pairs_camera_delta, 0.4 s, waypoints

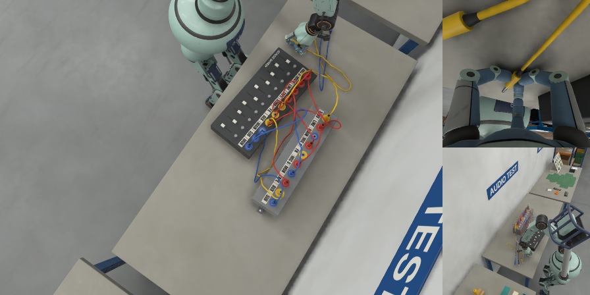R 314 -447 1415, -26 9 96, -59 77 -23, 8, tips 0 -16 131, 8 8 129, -5 8 130. Base. Camera 2143, 0 -21 -98

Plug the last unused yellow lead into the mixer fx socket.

position x=-14 y=-5 z=-69 rotation rx=+4.9 ry=+3.8 rz=+0.4 grip=-8 thumb thumb_x=+0 thumb_y=+10 thumb_z=-6 index index_x=-5 index_y=-10 index_z=-7 middle middle_x=+3 middle_y=-13 middle_z=-6 | base forward=+0 left=+0 turn_left=+0.0
